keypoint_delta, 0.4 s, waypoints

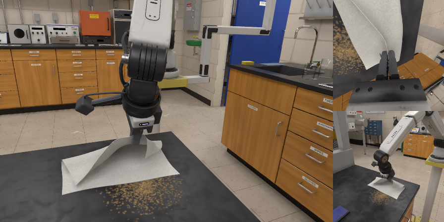R -59 223 449, -16 90 41, -33 -44 83, 2. Camera 1194, 1 34 94, 100 -4 0

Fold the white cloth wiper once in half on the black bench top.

R526548436475462560480457547
